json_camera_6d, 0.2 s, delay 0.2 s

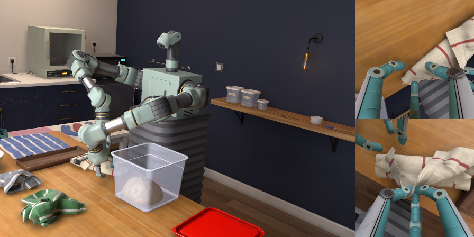R -341 152 1687, 6 100 6, -64 -1 76, 0, tips 0 -9 145, 6 4 143, -5 4 143. L -319 217 1565, 8 66 75, -83 -38 42, 50, tips 0 33 146, 29 -16 147, -28 -17 147. Base. Camera 1579, 9 -96 -25
{"right": {"position": [-0.341, 0.152, 1.687], "rotation": [-0.762, 0.089, -0.642, -0.645, -0.008, 0.764], "gripper": 0.000, "thumb": [0.000, -0.009, 0.145], "index": [0.006, 0.004, 0.143], "middle": [-0.005, 0.004, 0.143]}, "left": {"position": [-0.319, 0.217, 1.565], "rotation": [-0.559, 0.653, -0.511, -0.825, -0.380, 0.418], "gripper": 0.050, "thumb": [0.000, 0.033, 0.146], "index": [0.029, -0.016, 0.147], "middle": [-0.028, -0.017, 0.147]}, "base": [0.000, 0.000, 0.000]}

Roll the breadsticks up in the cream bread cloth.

{"right": {"position": [-0.341, 0.152, 1.687], "rotation": [-0.762, 0.090, -0.642, -0.645, -0.009, 0.764], "gripper": 0.000, "thumb": [0.000, -0.001, 0.141], "index": [-0.001, -0.001, 0.139], "middle": [0.001, -0.001, 0.139]}, "left": {"position": [-0.318, 0.216, 1.573], "rotation": [-0.559, 0.653, -0.510, -0.825, -0.379, 0.419], "gripper": 0.050, "thumb": [0.000, 0.033, 0.146], "index": [0.029, -0.016, 0.147], "middle": [-0.028, -0.017, 0.147]}, "base": [0.000, 0.000, 0.000]}
